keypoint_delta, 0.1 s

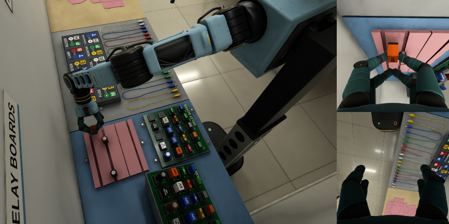R 111 502 894, 0 100 0, -83 0 -55, 112, tips 19 -66 131, 19 66 131, -19 66 131, -19 -66 131. L -227 808 390, 18 87 -47, 93 1 37, 14, tips 19 15 129, 19 -15 131, -19 -6 126, -19 5 126. Base. Camera 1684, 8 85 52, 100 -10 0

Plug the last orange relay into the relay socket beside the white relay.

R501500500499500500499500500 L560490523487499496514500506t500485494i500526487m500512494r500488494 B500500500
